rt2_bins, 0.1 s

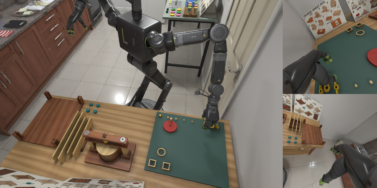R 270 -317 437, 0 0 -100, 100 0 0, 96, tips 15 -12 123, 21 106 124, 4 106 125, -13 107 122, -28 104 102. L 49 658 112, 11 -9 -99, -72 -69 -1, 46, tips 15 -16 124, 24 -77 126, 6 -77 126, -10 -40 66, -21 -39 60. Base. Camera 696 861 1042, -42 -52 -74, -74 67 -4

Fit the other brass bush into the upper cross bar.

0 128 128 128 128 128 128 0 128 128 128 128 128 128 128 128 128 128 128 128 128 128 128 114 134 122 127 127 128 133 128 128 128 128 128 128 128 128 128 128 128 128 128 128 128 128 128 128
